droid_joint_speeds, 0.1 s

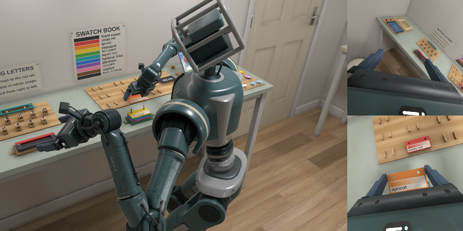R joints 98 43 -105 133 -123 100 124, 416 -206 106, 50 -34 -80, -57 -82 0, 99. L joints -15 62 65 136 77 -86 -149, 367 429 315, 88 0 -48, 9 -98 17, 110. Torso joints 375. Base. Camera -222 1080 934, 27 -79 -54, -93 -37 7

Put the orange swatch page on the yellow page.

[-0.19, -0.26, -0.12, 0.06, -0.15, 0.09, 0.38, 0.22, 0.00, -0.02, 0.01, 0.01, 0.00, 0.00, -0.02, 0.00, 0.004, 0.000, 0.000, 0.00]
